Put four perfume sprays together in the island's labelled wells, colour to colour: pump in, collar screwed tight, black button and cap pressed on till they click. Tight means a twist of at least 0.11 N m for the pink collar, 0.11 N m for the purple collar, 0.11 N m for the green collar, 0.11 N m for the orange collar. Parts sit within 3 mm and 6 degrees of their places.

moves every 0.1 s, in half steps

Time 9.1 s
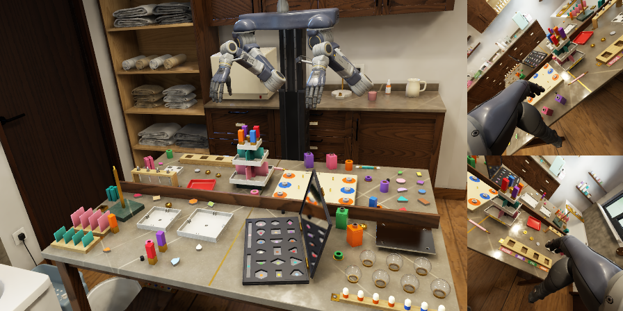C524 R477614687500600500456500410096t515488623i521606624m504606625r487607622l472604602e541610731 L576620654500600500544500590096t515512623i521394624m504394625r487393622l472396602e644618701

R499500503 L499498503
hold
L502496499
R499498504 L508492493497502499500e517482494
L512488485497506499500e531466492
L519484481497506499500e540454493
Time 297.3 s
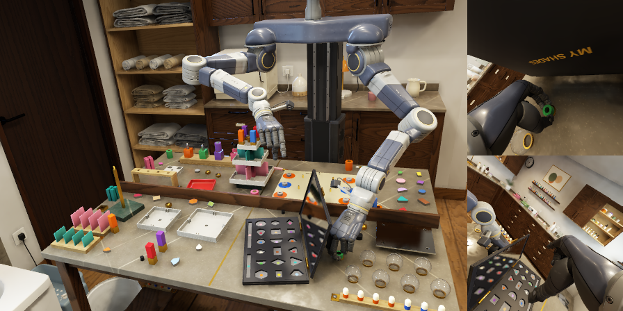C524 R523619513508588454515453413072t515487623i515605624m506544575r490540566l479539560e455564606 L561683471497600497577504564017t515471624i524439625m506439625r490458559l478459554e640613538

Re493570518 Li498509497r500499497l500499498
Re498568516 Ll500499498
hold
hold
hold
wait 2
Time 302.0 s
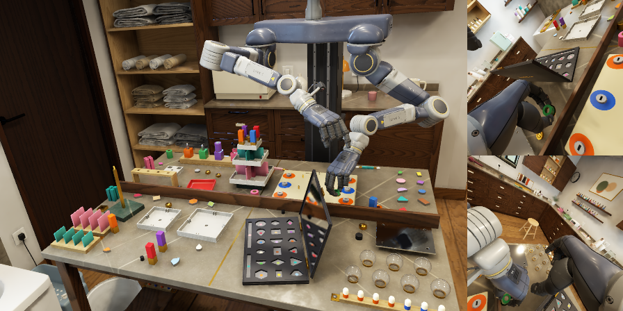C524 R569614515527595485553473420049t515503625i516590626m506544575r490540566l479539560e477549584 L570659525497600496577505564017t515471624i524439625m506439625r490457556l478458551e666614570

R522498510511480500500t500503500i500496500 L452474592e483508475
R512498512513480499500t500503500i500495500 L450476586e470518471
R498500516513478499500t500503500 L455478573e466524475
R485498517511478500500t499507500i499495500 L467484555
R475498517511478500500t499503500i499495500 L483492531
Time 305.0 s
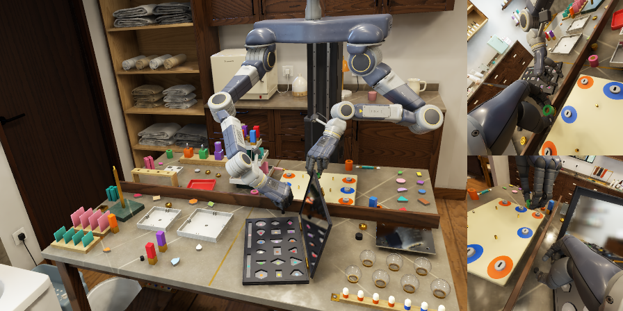C524 R526676533513593535594500465013t515527625i515567625m506544575r490540566l478539560e479598590 L559654544497600498577504564017t515471624i524439625m506439625r490457556l478458551e658618564

R499532503e519516494
hold
hold
hold
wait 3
L502500504
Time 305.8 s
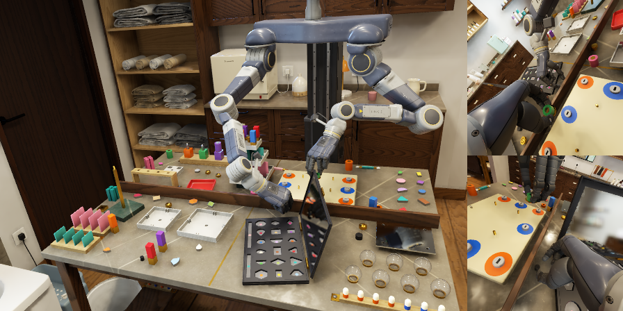C524 R526679533513593535594500465013t515527625i515567625m506544575r490540566l478539560e481600589 L559654544497600498577504564017t515471624i524439625m506439625r490457556l478458551e658618564

hold
hold
hold
R501508508
R502518514t500506499i500497500
R502522514t500507499i500496500
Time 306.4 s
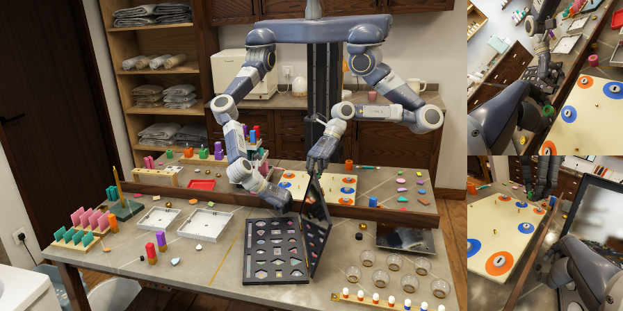C524 R526680534513593535594500465013t515527625i515567625m506544575r490540566l478539560e481601590 L559654544496600498577504564017t515471624i524439625m506439625r490457556l478458551e658618565

R503520512i500496500
R503512507t500504500i500496500
Rt500503500i500496500
Rt500503500i500496500
Rt500504500i500495500
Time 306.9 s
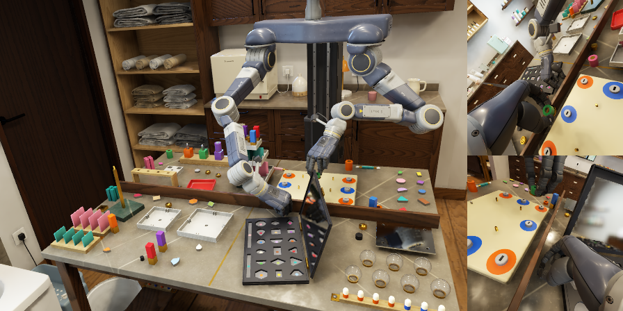C524 R526683535513593535594500465003t515534624i516560625m506544575r490540566l478539560e481603591 L559654544497600498577504564017t515471624i524439625m506439625r490457556l478458551e658618564

Rt500505500i501495500
Rt500503499i501497499m500500499l500500499
Rt500508497i501493497m500500497r500500498l501501498
Rt500509497i501493497r500500497l501500497
Rt500510497i501492498m500500497l501501497
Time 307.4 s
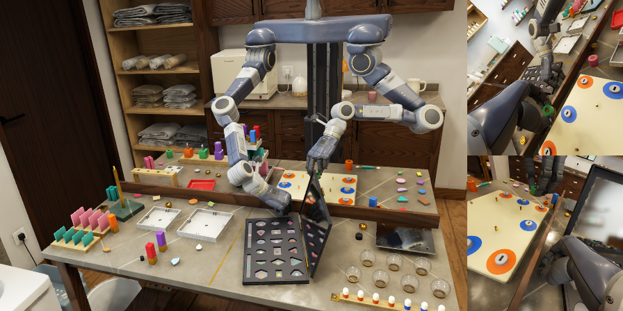C524 R526683535513593535594500465001t516535624i516558625m506544572r490540564l479539558e481603591 L559654544497600498577504564017t515471624i524439625m506439625r490457556l478458551e658618564

Ri501492498m500500497r500500497
Rm500500497r500500497l501500498
Rm500500497l500500498
Rm500500497r500500497l500500498
hold
R499498503m500500497r500501497l500501498 L499496503
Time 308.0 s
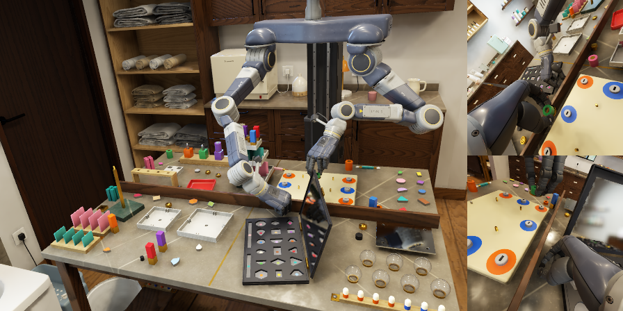C524 R526683535513593535594500465001t515535624i516558626m506544567r490540560l479540554e481603591 L559654544497600498577504564017t515471624i524439625m506439625r490457556l478458551e658618564

R489488505 L499474503
R474478505t501508498i501493498m500500497r500501498l500501498 L498446501
R446480506t501505499i501496499r500501499 L490426496497500499500
R423488509m500500501r500501501l500500501 L475420491
R415496510e486488504 L454432483e400536449
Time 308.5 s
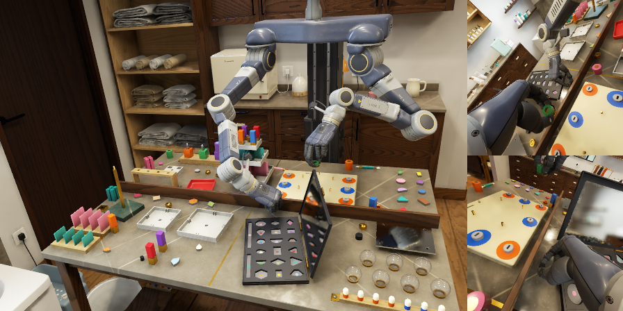C524 R516680536513593535594500465001t515535625i516559626m506544565r490542557l478541552e477601593 L556639543497600497577505564017t515471624i524439625m506439625r490457556l478458551e649623560

R417496509m500500503r500500502l501499502 L436450473e394516430
R431498506 L421460462e397490416
R450502506 L410462458e402468411
R474502505 L406462457e407454418
L404462458e412448431
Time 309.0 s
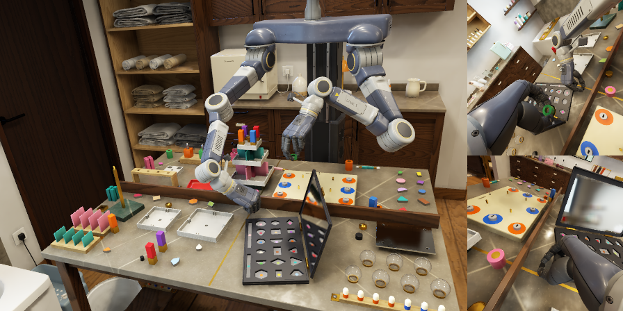C524 R499680537513593535594500465001t515535625i516559626m506544567r490541559l479540554e476600593 L535628532498600497577503564017t515471624i524439625m506439625r490457556l478458551e621619538

L403462456e416448445
L406462457e421450457
L420468465e435456469
L437476470499500503500e453464481
L466486482
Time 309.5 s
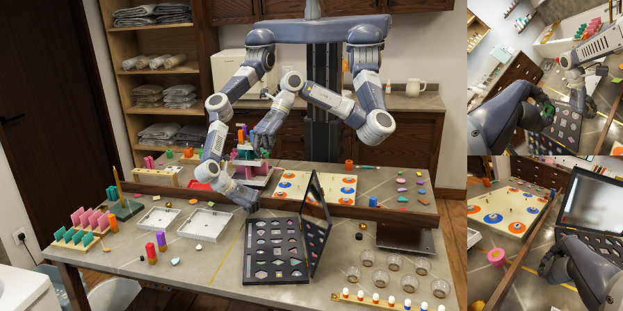C524 R499680537513593535594500465001t515535625i516559626m506544567r490541559l479540554e476600593 L511619522498600498577503564017t515471624i524439625m506439625r490457556l478458551e601607527

L491492493
hold
hold
L501500502
Rt502505499m500500501r500500501l500500501
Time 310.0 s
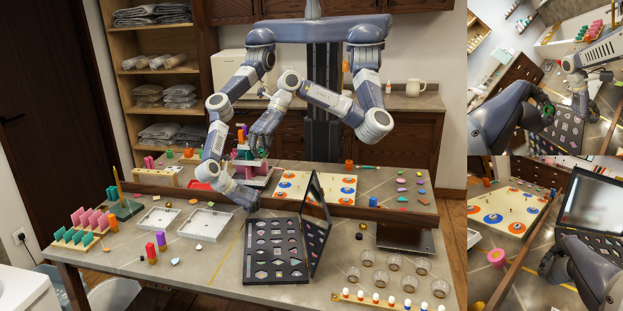C524 R499680537513593535594500465001t515535625i516559626m506544567r490541559l479540554e476599593 L510619521497600497577504564017t515471624i524439625m506439625r490457556l478458551e600606527

R500500504
R500508504
R502514504
R503512503
R503506503
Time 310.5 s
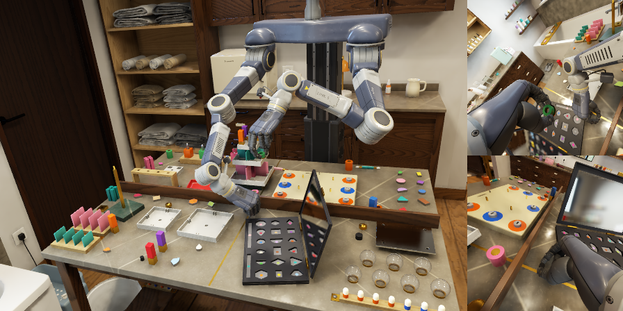C524 R499683537513593535594500465001t516535625i516559626m506544568r490541560l479540555e479601591 L510619521497600497577504564017t515471624i524439625m506439625r490457556l478458551e600606527

hold
Rt500503499i500497499
Rt500501500i500499500
Rt500499500i500501500
Rt500497500i500503500
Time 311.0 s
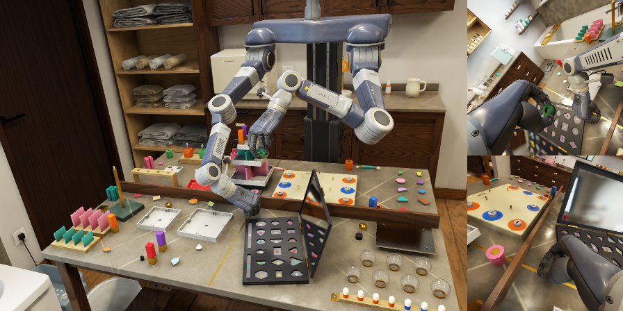C524 R499683537513593535594500465002t516535625i516560626m506544568r490541560l479540555e479601591 L510619521497600497577504564017t515471624i524439625m506439625r490457556l478458551e600606527

Rt500496500i500504500
Rt500493500i499506500m500500501r500500501l500500501
Rt499492500i499506500m500500502r500500502l500500502
Rt499493499m500500502
Rt499495499m500500502r500500502l500500502
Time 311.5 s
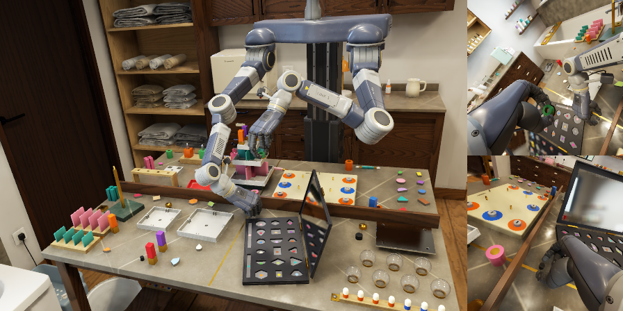C524 R499683537513593535594500465014t516526625i515567626m506544570r490541562l478540556e479601591 L510619521497600497577504564017t515471624i524439625m506439625r490457556l478458551e600606527

Rm500500502r499500502l500500502
Rt500501500m500500502
R502498504m500500502r500500502
Ri500500499l501500501
Rm500500502r500499501 Lt503484495m499507497
Rr500499501
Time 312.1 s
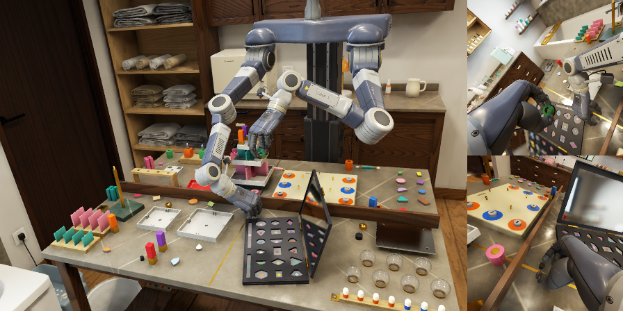C524 R499683537513593535594500465015t515526624i515567625m507544573r490541565l479540559e479601591 L510619521497600497577504564017t515471624i524439625m506439625r490457556l478458551e600606527

Rl500499501
hold
hold
R504496505 Lt500484495m500506498
hold
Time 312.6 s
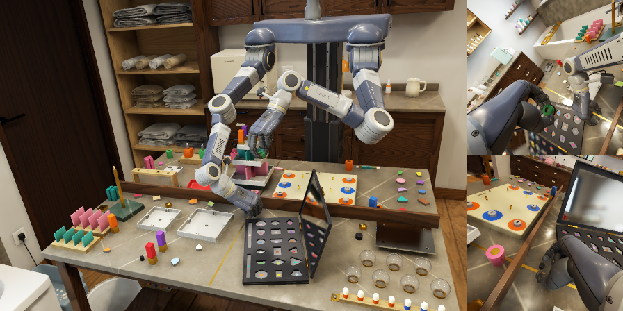C524 R499683537513593535594500465015t515526624i515567625m507544574r490540566l479539560e479601592 L510619521497600497577504564017t517471624i524438625m506440625r490457556l478458551e600606527

R502498504
hold
R502496504
R503480503
R502462504498500501500
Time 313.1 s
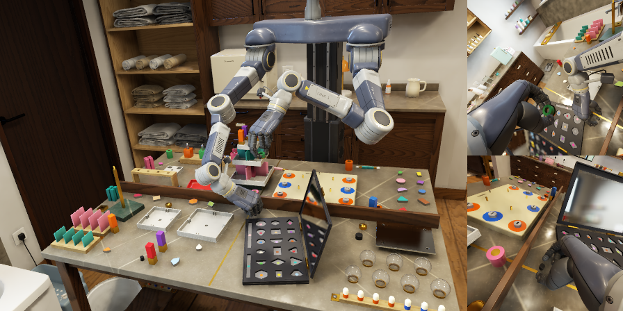C524 R499682537513593535594500465015t515526624i515567625m507544574r490540566l479539560e477600592 L510619521497600497577504564017t516471624i524438625m506439625r490457556l478458551e600606527

R500458504489500505500
R501468506479502507500
R501478508472502505500
R504486509468500507500e454496561
R504490509465500509500e460498560
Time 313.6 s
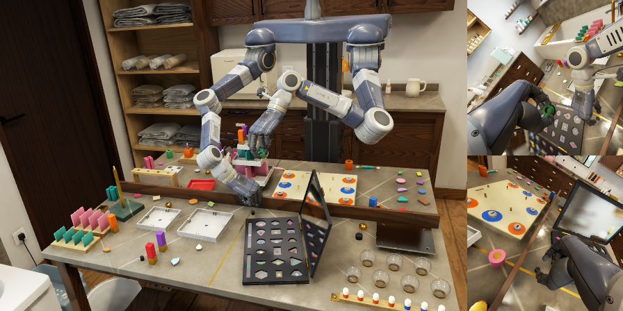C524 R499675537509598519593498465015t515526624i515567625m507544574r490540566l479539560e463598607 L510619521497600497577504564017t516471624i524438625m506439625r490457556l478458551e600606527

R503490507466500508500
R504492505478500505500
hold
R503498501498500501500 L503500501t500484495
hold
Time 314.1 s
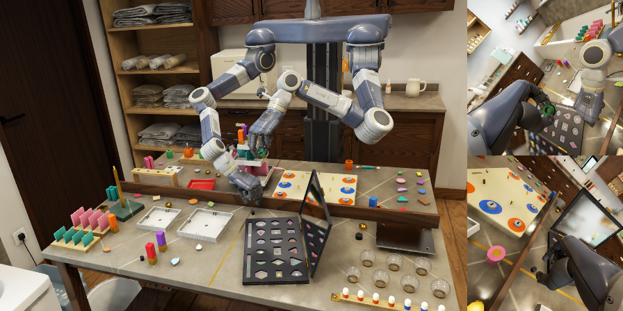C524 R499673538504600499594496465015t515526624i515567625m507544574r490540566l479539560e458598616 L510619521497600497577504564017t515471624i524438625m506439625r490457556l478458551e600606527

hold
hold
hold
Ri500501500
Rt499494502i500509502m499500508
Rt499481502i501520502m498508529
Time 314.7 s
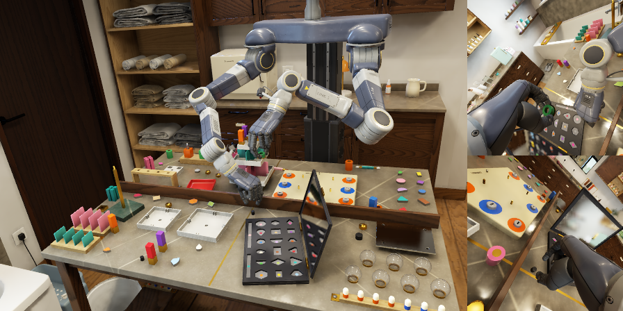C524 R499673538504600499594496465017t515525625i515569625m506544576r490540566l479539560e458598616 L510619521497600497577504564017t515470624i524439625m506439625r490457556l478458551e600606527

Rt500469500i504529501m497534546
Rt501469497i504528498m499556541
Rt501479497i506519497m501548523
Ri505509498m503531505
Rt500496499m502514500
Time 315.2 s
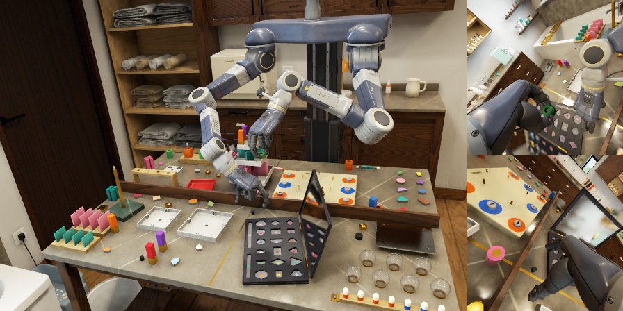C524 R499673538504600499594496465095t515490624i521604625m505596626r490540566l479539560e458598616 L510619521497600497577504564017t515470624i524439625m506439625r490457556l478458551e600606527

hold
hold
hold
R501498502500498500500t500503501i500499500m500498500
Rt500506502i500496501m500496500
R503496501500498500500t500505501
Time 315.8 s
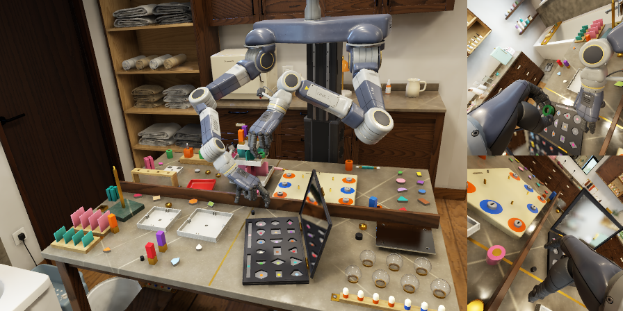C524 R499673538504600499594496466096t515490624i523600626m506604626r490540566l479539560e458598615 L510619521497600497577504564017t515470624i524439625m506439625r490457556l478458551e600606527

R503496501500496500500t500505501i501499500m500496500
R501496502500496500500t500504500i501502499m500496500
R501496502500496500500t500505500i501503498m500496500
R501496502500496500500i500504498m500496500
Rt500504500i500509498m500496500
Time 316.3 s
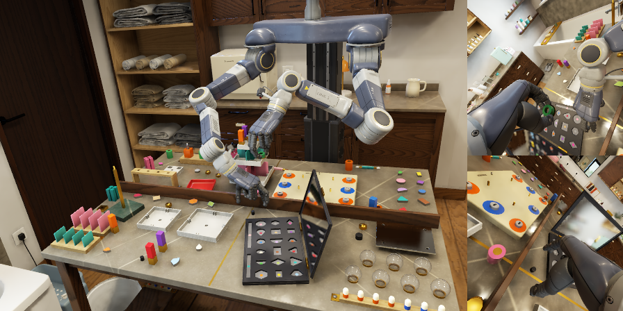C524 R499672538504600499595496469084t516497625i523595627m506598626r490540566l479539560e459598614 L510619521497600497577504564017t515470624i524439625m506439625r490457556l478458551e600606527

R503498501500498500500t499504500m500496500
R503496501500496500500t499504500m500496500
R501496502500496500500t500504500m500495500
R501496502500496500500t500504500m500495500
Rt500504500m500495500
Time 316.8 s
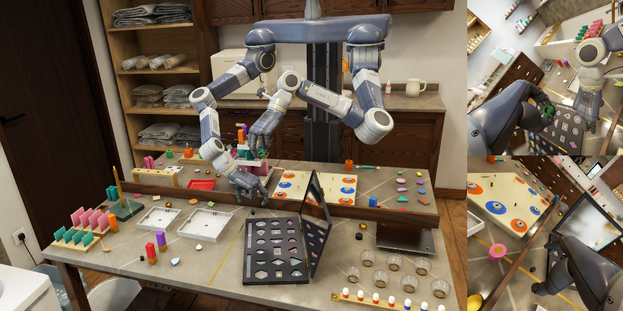C524 R499672538504600499596496472078t515504625i523602626m506591626r490540566l479539560e459597614 L510619521497600497577504564017t515470624i524439625m506439625r490457556l478458551e600606527

R503498503498496501500t500504500m500495500
R502496504t500504500m500495500 Lt501485496m500507497
R501496502500496500500m500495500
Rt500503500m500495500
R503498501500498500500t500503500m500495500
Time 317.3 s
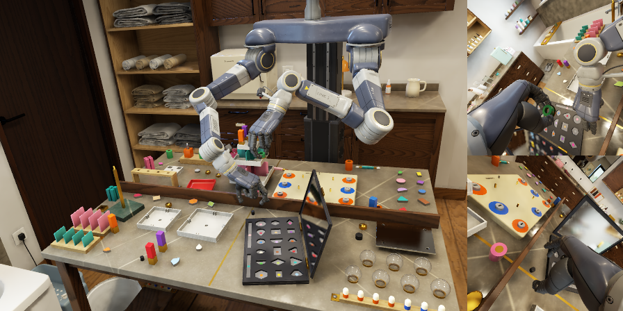C524 R499671538504600499597496475069t515509625i523602626m506584626r490540566l479539560e459597613 L510619521497600497577504564017t515471624i524439625m506439625r490457556l478458551e600606527

R503496501500496500500t500503500m500495500
Rt500507500m500495500
R501496502500496500500t500508500m500495500
Rt500502499i500499500m500498499l500500499
R501498502500496500500t500499500m500497500
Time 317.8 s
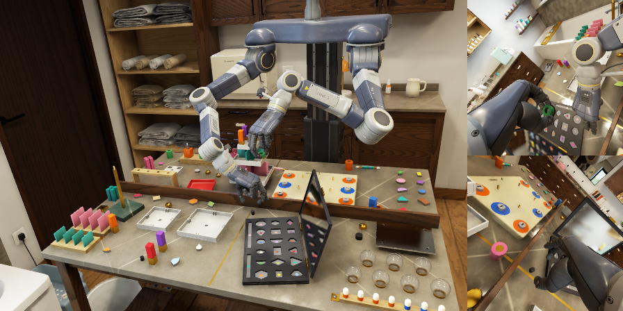C524 R499671538504600499598496478057t515516624i523601626m506576625r490540566l478539560e459597612 L510619521497600497577504564017t515471624i524439625m506439625r490457556l478458551e600606527

Rt500506500i500491500m500495500
R503500503500498500500t500509500l501500500
R502502504500496500500t500510500m500495500
R502506504t500502500i501494499m500495500
R501512502500498500500t500502500i500491499
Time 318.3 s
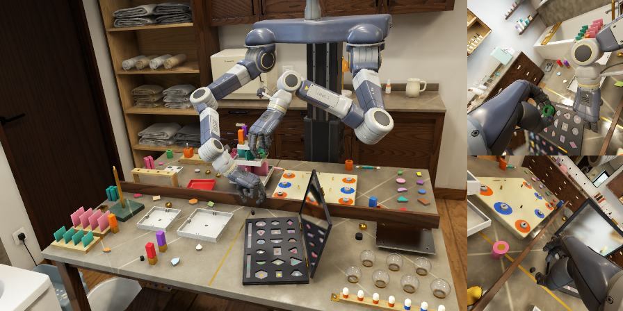C524 R499672538505600499598495481042t515524624i523591626m506570625r490540566l479539559e460597611 L510619521497600497577504564017t515471624i524439625m506439625r490457556l478458551e600606527

R501526502t500502500i500490500
R503536501i500489500e514512487
R503526501t500502500i500488500e510506487
Ri500488500e504502494
Rt500501500i500500499m500499500
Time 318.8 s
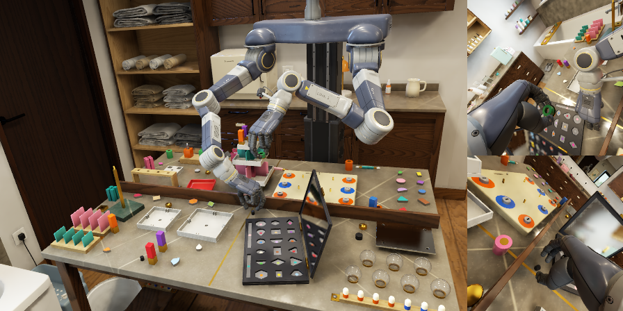C524 R499678538505600500598495482031t515526624i524575626m506568625r490540566l479539559e462600610 L510619521497600497577504564017t515471624i524439625m506439625r490457556l478458551e600606527

Rt500507499i500501500m500497499r500500499l500500499
Rt500501500i500498500m500499500r500500501l500500501
Rt500504499i500494500m500498499r500500499l500500499
R502498499t500497500i500497500m500502500r500500501l500500501
Ri500497500
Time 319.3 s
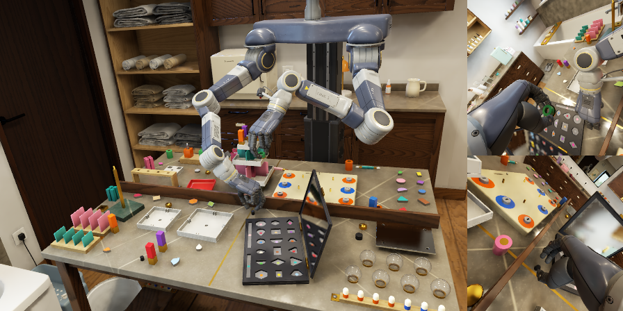C524 R499678538505600499598495482023t515529624i524570625m506566625r490540566l479539559e462600610 L510619521497600497577504564017t515471624i524439625m506439625r490457556l478458551e600606527

R500498500i500498500
hold
hold
hold
R502508504
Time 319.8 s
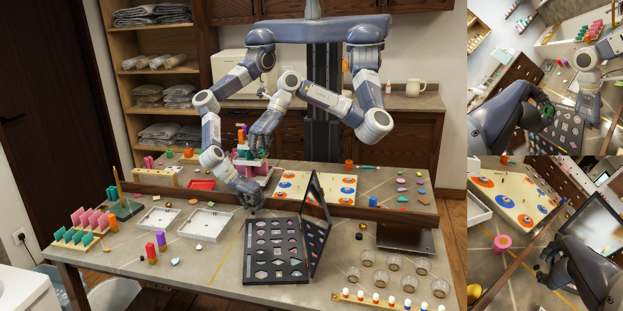C524 R499678537505600499598495482026t515527624i524568625m506568625r490540566l479539560e462600610 L510619521497600497577504564017t515471624i524439625m506439625r490457556l478458551e600606527

R500518504t500503500i500496500m500497500
R502522504t500504500i500495500m500496500
R501520502i500495500m500496500
R501512502t500503500i500495500m500496500
Rt500503500i500495500m500496500
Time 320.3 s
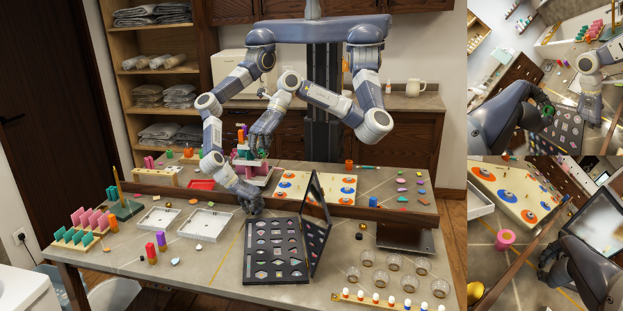C524 R499683538505600500598495482016t515531624i524561625m506563625r490540566l479539560e464602609 L510619521497600497577504564017t515471624i524439625m506439625r490457556l478458551e600606527

Rt500503500i500495500m500496500
Rt500503500i500495500m500496500
Rt500503500i500495500m500496500
Rt500503500i500495500m500496500
Rt500504500i500494499m500496500
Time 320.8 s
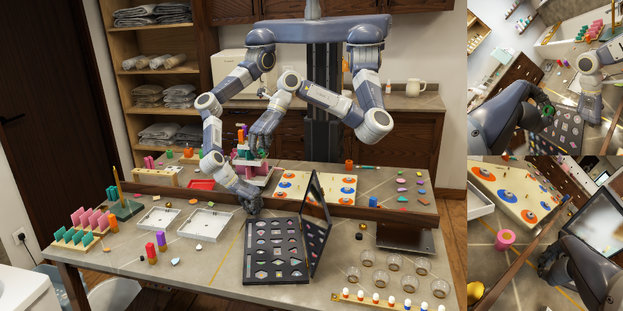C524 R499683538505600499598495482007t515534624i524555626m506556625r490540566l479539560e464602609 L510619521497600497577504564017t515471624i524439625m506439625r490457556l478458551e600606527

Rt500499500i500499499m500496500
Rm500495500
Rt500504499i499497499m500500499
Rt500508498i499496499m500500499r500500498l500500498
Rr500500497
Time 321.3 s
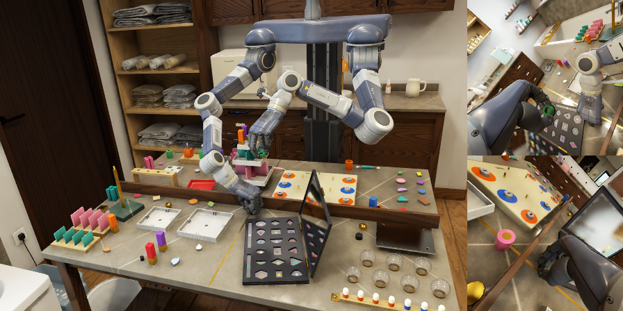C524 R499683538505600499598495482005t515534624i524554625m506555625r490540566l479539560e464602609 L510619521497600497577504564017t515471624i524439625m506439625r490457556l478458551e600606527

Rl501500497
Rt501505499m500498499r500500497
Rl501501498
Le510474483
Rt502505499r500501498l500501499 Le521448467
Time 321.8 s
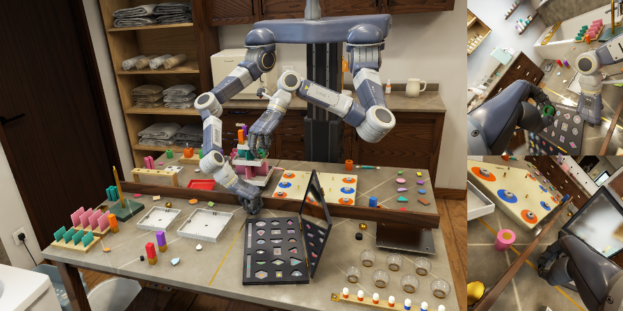C524 R499683538505600499598495482005t514535624i524554625m506556625r490540562l479540556e464602609 L510619521497600497577504564017t515471624i524439625m506439625r490457556l478458551e601604526

Le524434464
Le523432466
Le520428470
Le515422474
Le513422479
